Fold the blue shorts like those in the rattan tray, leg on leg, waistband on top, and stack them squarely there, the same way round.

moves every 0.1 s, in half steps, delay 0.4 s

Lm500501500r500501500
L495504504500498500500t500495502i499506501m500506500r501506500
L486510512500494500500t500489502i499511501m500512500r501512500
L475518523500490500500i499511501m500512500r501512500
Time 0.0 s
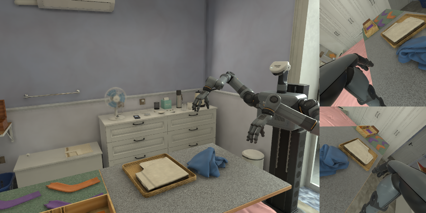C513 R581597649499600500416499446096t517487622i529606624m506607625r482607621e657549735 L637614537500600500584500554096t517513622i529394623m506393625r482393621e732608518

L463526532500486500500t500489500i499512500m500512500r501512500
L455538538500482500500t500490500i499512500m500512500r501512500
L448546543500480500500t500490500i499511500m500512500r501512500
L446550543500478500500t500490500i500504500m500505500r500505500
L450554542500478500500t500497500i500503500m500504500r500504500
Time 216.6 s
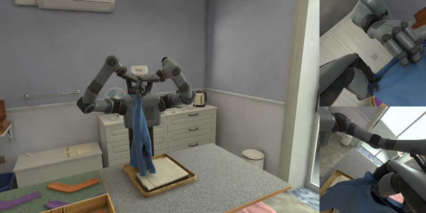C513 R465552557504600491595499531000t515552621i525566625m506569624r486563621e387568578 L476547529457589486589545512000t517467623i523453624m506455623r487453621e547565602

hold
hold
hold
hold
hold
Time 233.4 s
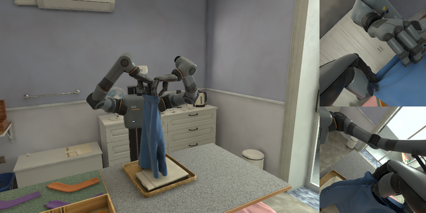C513 R482552550505600491590500545000t515552621i525566625m506569624r486564621e404562576 L497547523460590481587543525000t517467623i523453624m506455623r487453621e553565606

hold
hold
hold
hold
hold
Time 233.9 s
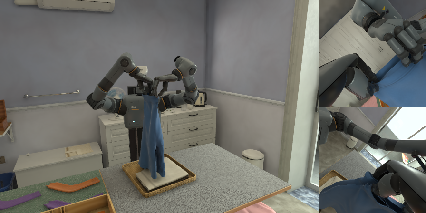C513 R482552550505600491590500545000t515552621i525566625m506569624r486564621e404562576 L497547523460590481587543525000t517467623i523453624m506455623r487453621e553565606

hold
hold
hold
hold
hold
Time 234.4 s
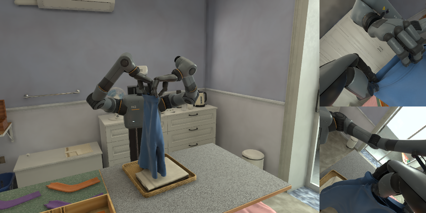C513 R482552550505600491590500545000t515552621i525566625m506569624r486564621e404562576 L497547523460590481587543525000t517467623i523453624m506455623r487453621e553565606

hold
R492498497 L492500497
R483498490 L481500490501500502500
R469498482e481498506 L468500485
R459498478 L458500481499502503500
R448498474 L449500475
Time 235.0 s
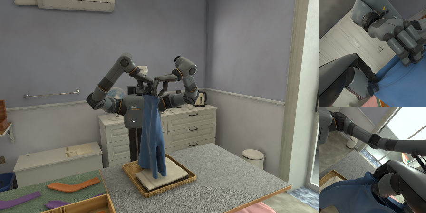C513 R482552550505600491590500545000t515552621i525566625m506569624r486564621e404562576 L497547523460590481587543525000t517467623i523453624m506455623r487453621e553565606

R445500471 L443502471499500503500e454482487
R445506471 L445506471497500503500
R453514476500500500500 L456514477
R487528495 L490528496
R525536514 L525538514501498497500
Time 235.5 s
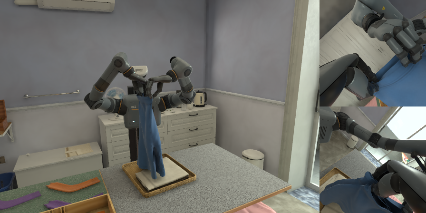C513 R474552545505600491590499545000t515552621i525566625m506569624r486564621e399562576 L489548518459589482586545524000t517467623i523453624m506455623r487453621e545563602

R549530525 L551532525
R558520531 L558520531501500497500
R557512533 L557512533501500497500
R552512533 L552512533502500495500
R551512531e516500498 L552514533e549508525
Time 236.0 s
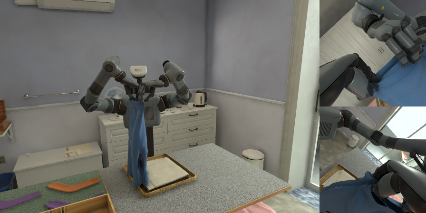C513 R466558541505599492590499544000t515552621i525566625m506569624r486564621e394566576 L481554515459589481586545524000t517467623i523453624m506455623r487453621e543566601

R553516530 L553516530502500495500e547508531
R555516529 L555518529502500495500
R553520530 L553520530502500495500
R551522529 L553522528502500495500
R551524529 L551524529502500495500
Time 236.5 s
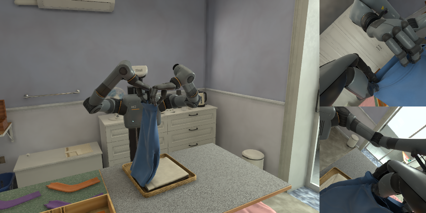C513 R482562549505600491590499544000t515552621i525566625m506569624r486564621e399568575 L497558523462590482587542525000t516467623i523453624m506455623r487453621e558572607

R550524527 L548526528502500495500
R551526529 L550526527504500494500
R548528528 L550528527504500494500
R547530526 L548530528501500493500
R547530526e519506499 L545532527501500493500
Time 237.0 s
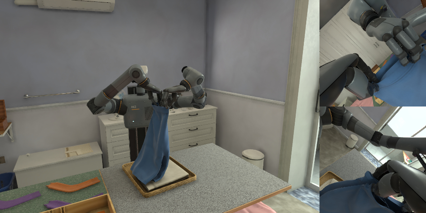C513 R496568557505600492590500544000t515552621i525566625m506569624r486564621e405570573 L511564530466592483589538526000t516467623i523453624m506455623r487453621e569576614

R545532527 L545532527502500495500
R546532529 L545534527504500494500e525506535
R545534527 L547534526504500494500
R545534527 L547534526502500495500
R545534525 L545534525502500495500
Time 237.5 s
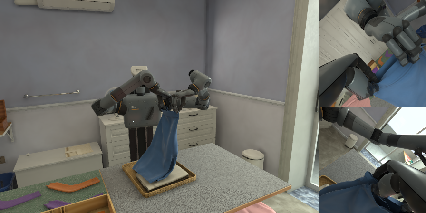C513 R511577564505600492590499544000t515552621i525566625m506569624r486564621e413572572 L526573538472595484591531527000t516467623i523453624m506455623r487453621e578581624

R545534525 L545534525502500495500
R545534525 L545534525502500495500
R545536525 L545536525502500495500
R545536525e528506504 L545536525502500495500
R545536525 L545538525
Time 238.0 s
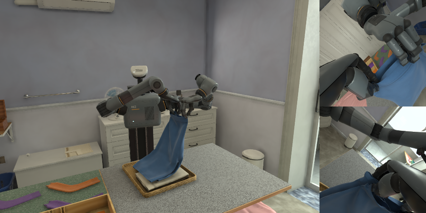C513 R522586571505600492590500544000t515552621i525566625m506569624r486564621e419575572 L537582545476596486592527528000t516467623i523453624m506455623r487453621e583583632

R545536525 L543538526502500495500e513500538
R543536526 L545538525
R542536524 L545538525500500496500
R542538524 L543540526
R542538524 L542538524503500497500
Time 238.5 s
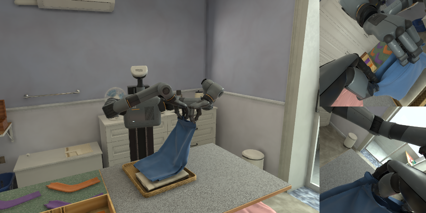C513 R534596577505600492590500544000t515552621i525566625m506569624r486564621e428577573 L550592551480597488593523528000t516467623i523453624m506455623r487453621e588586641

R537536522 L537536522503498497500
R531530518 L531530518
R523524514 L523522514501500497500
R515516511 L516516508
R506508504 L509508505
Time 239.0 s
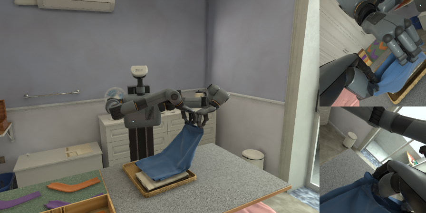C513 R546606584505600492590500544000t515552621i525566625m506569624r486564621e437580575 L562603558483598488594519529000t516467623i523453624m506455623r487453621e591587651

hold
R500498500
hold
hold
hold
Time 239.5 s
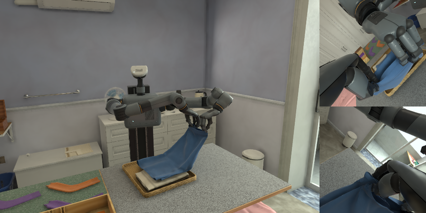C513 R552612587505600492590499544000t515552621i525566625m506569624r486564621e442583577 L568609561485598489594518529000t516467623i523453624m506455623r487453621e592587655

hold
R513500499 L511500495
R526500496 L523500493502500499500
R533500497501500502500 L530500490
R529498497503500501500 L527500491
R509494494 L507496491
R485490491 L485490489
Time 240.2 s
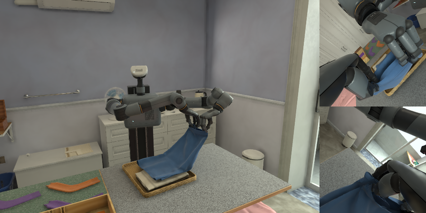C513 R553612587505600492590499544000t515552621i525566625m506569624r486564621e443582577 L569609561485598489594518529000t516467623i523453624m506455623r487453621e591587654

R467484483 L465484484e496494484
R456480477e460492482 L452480478500500500500e494492479
R448482474 L446482472
R441486472 L440486468499500503500
R438492469 L435492468
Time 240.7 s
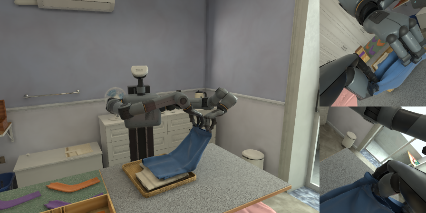C513 R557612585504600493590499545000t515552621i525566625m506569624r486564621e447582579 L573608558485598490594517530000t516467623i523453624m506455623r487453621e591588650

R438498469 L433498469500500500500
R436502470 L433504469501500497500
R436506470501502502500 L433506469501500497500
R438508469e441504492 L434508466501500497500
R438508469e444504495 L435510468500502496500e480502463
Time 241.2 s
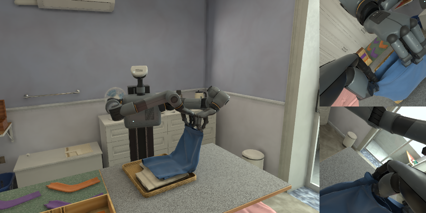C513 R543608578505600492590499544000t515552621i525566625m506569624r486564621e434582574 L558604551484598490594518529000t516467623i523453624m506455623r487453621e588589643

R438510469502500499500 L435514468500502496500e478500461
R438512469503502497500 L435514468501500493500e475502460
R438518469504502494500 L435518468501500493500e471504456
R438522469504500494500 L435524468501502493500e469504454
R442524468504500494500 L437526467501502491500e467502457
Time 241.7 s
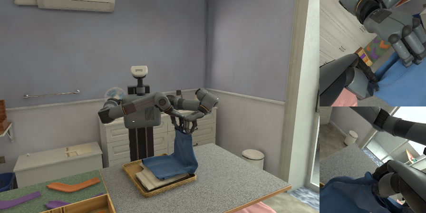C513 R526610569505600493590499544000t515552621i525566625m506569624r486564621e418585571 L540606542487599492594515529000t516467623i523453624m506455623r487453621e584590632

R442528469505502496500 L440528468503500490500e466500460
R446530472505502496500 L442530469503500490500
R446534472504502494500 L445536471504502488500t505468486
R448538474504502494500 L446542472503502486500
R450544473504502494500 L446546472503500486500
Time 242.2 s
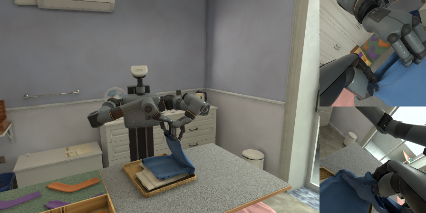C513 R510615561510599495590493543000t515552621i525566625m506569624r486564621e402592572 L523612533493600494596508528000t516467623i523453624m506455623r487453621e575591620

R455548473504500494500 L450548473505500485500
R458550476504500494500 L453552476505502487500
R459552478504502494500 L456554477504502488500
R461554479506502493500e472524520 L459556480503502486500
R465556482506502493500e477522518 L462558481505500485500
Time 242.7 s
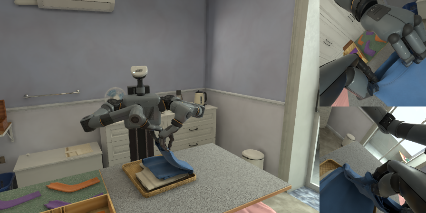C513 R496625553516599499590486540000t515552621i525566625m506569624r486564621e388599576 L508623525505600498596496527000t516467623i523453624m506455623r487453621e564592609

R467558483505502496500 L466560481505500485500
R473556487505502496500 L472558483504502488500
R480550487504500494500 L475550486503502490500
R485538491502500495500 L484538492501500493500
R491526495 L490526496500500496500
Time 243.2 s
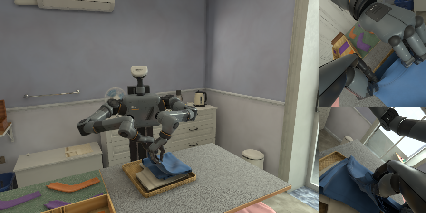C513 R485639547522598503590479538000t515552621i525566625m506569624r486564621e381607582 L497638519518598504595482526000t516467623i523453624m506455623r487453621e549594601

R496512500 L495514498
L498504501499500498500
hold
hold
hold
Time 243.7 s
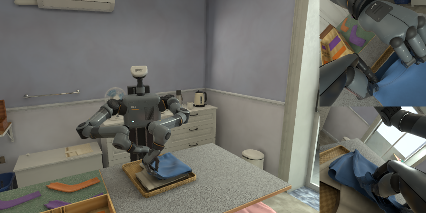C513 R480651544526596506589474537000t515552621i525566625m506569624r486564621e378613585 L492650516526596507593473524000t516466623i523453624m506455623r487453621e537596597

R489506494502498499500 L491510495500498500500
R480514487503494501500 L485520489503496501500
R474520485503494501500 L480524487503496501500
R474520485503494501500 L480524489502496499500
R478522487503494501500 L485524491500496500500
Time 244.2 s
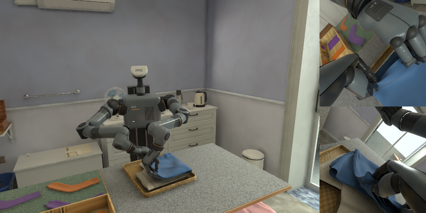C513 R480652544526596506589474537000t515552621i525566625m506569624r486564621e378613585 L492650516527596507593473524000t516466623i523453624m506455623r487453621e537597597

R480524489503494501500 L486524493499494503500
R481526490503494503500 L488526492499494503500
R484524492503494503500 L491526493499496503500
R489516494501496502500 L492516497
L497506499
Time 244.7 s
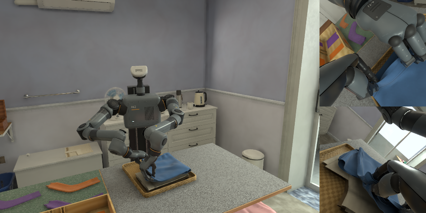C513 R474657541525596510587473541000t515552621i525566625m506569624r486564621e379614585 L487657513526596509592473527000t516466623i523453624m506455623r487453621e528598596

hold
hold
hold
hold
Rt506523487i499482494 Lt505470487i499517491m500506496r500499500
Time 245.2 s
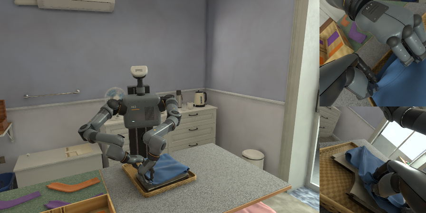C513 R470662539523597512586474544000t515552621i525566625m506569624r486564621e381616585 L485662512524597510592474530000t516466623i523453624m506455623r487453621e523600596

R498498501499500498500t504506496i499491497m500498499r500505500 Lt503483494i500503497m500494499r499491502
Rt502478503i501505500m500506501r499511500 Lt501506501i502482502m500477502r498480502
R497500499t503468503i501513500m500511501 L497500499t501519502i503471501m500474502r497469501
R497500499499500503500t502466502i501515500m500511501r499511500 L495498498499498503500t501524502i503471501m500473501r498477500
R497498497t500475500i501510500m500506500r499508500 L495496498t500516500i502483499m500485499r499489498
R494496496499500503500t499489500i500503500 L497498497499500503500t500505499i501495499m500493499r500497498
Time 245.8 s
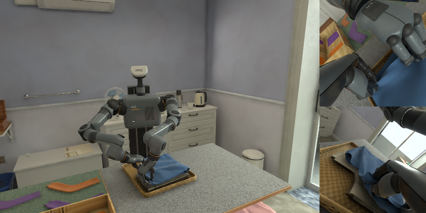C513 R470661539524596512586474544001t515550621i525566625m506569624r486566621e381616585 L485662512524597510592474530000t516465622i524450624m506451623r487448622e523600596

R492496497499500503500r500502500e497488497 L492498497498500505500
R492498497499500503500 L490496496498500505500r500499500
R492498497499500503500t500501500 L492498497500500504500
R491496495499500503500 L492496497500500504500
R493494494497500503500 L494494496498500505500
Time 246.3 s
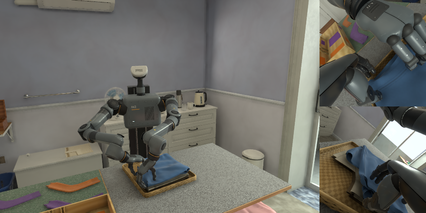C513 R469661538522597511586475544051t517513624i527580625m506580625r484580621e381615585 L484661511522597509592477531047t517485623i526421624m506421624r485422621e523600595

R494494496 L493494494
R493496499499500503500 L494496496498500505500
R492494497 L492494497
R491492495499500503500 L494492496498500505500
R493490494497500503500 L491488495498500505500
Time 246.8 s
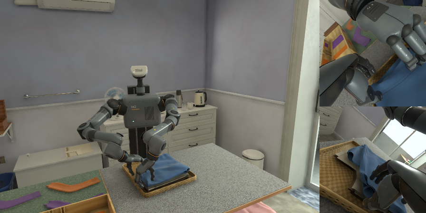C513 R467660537519598510587478544050t517513624i527580625m506580625r484580621e380613584 L482660510517598508593481531047t517485623i526421624m506421624r485421621e521599595

R494486496498500505500 L494486496497500508500
R495480498498500505500 L494480496497500510500
R495474498498500505500 L497474499497500510500
R497464497496500506500 L497464499496500510500
R497456499497500508500 L500456500496500512500e538490502
